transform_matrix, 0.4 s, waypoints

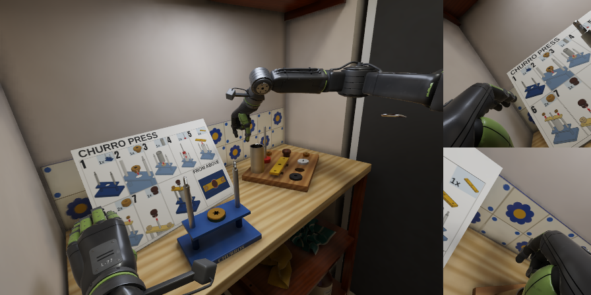R 626 -199 189, 0 -2 -100, 96 -28 0, 36, tips 15 12 124, 15 82 125, 6 43 74, -10 40 66, -21 40 59. L 511 318 131, 76 -14 -64, -63 11 -77, 96, tips 15 12 123, 21 -106 124, 4 -106 125, -13 -107 122, -28 -104 102. Base. Camera 143 383 407, 68 -66 -32, -72 -69 -9
right matrix: 0.279 0.960 -0.002 0.626 0.960 -0.279 -0.019 -0.199 -0.019 0.003 -1.000 0.189; gripper: 0.036; thumb: 0.015 0.012 0.124; index: 0.015 0.082 0.125; middle: 0.006 0.043 0.074; ring: -0.010 0.040 0.066; little: -0.021 0.040 0.059
left matrix: -0.183 -0.629 0.755 0.511 -0.983 0.114 -0.144 0.318 0.004 -0.769 -0.639 0.131; gripper: 0.096; thumb: 0.015 0.012 0.123; index: 0.021 -0.106 0.124; middle: 0.004 -0.106 0.125; ring: -0.013 -0.107 0.122; little: -0.028 -0.104 0.102
base: 0.000 0.000 0.000

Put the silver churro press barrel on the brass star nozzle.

right matrix: 0.283 0.959 -0.001 0.605 0.959 -0.283 -0.013 -0.266 -0.013 0.003 -1.000 0.171; gripper: 0.037; little: -0.022 0.040 0.059
left matrix: -0.183 -0.629 0.756 0.511 -0.983 0.114 -0.143 0.318 0.004 -0.769 -0.639 0.131
base: 0.000 -0.001 0.000
